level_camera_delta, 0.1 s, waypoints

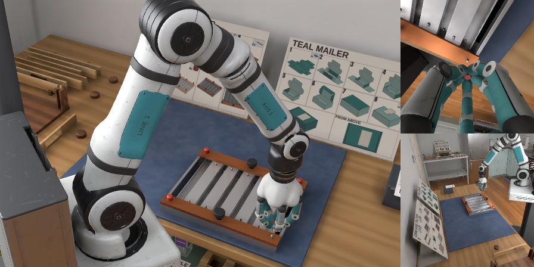R 218 931 913, 0 100 0, 61 0 -79, 10, tips 0 -12 146, 13 -4 146, 8 11 147, -8 11 146, -12 -4 147. Base. Camera 1833, 2 59 81, 100 -4 0

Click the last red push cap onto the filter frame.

R500525505500500500490t500515491i480505486m486480484r513481485l522508485 B500500500
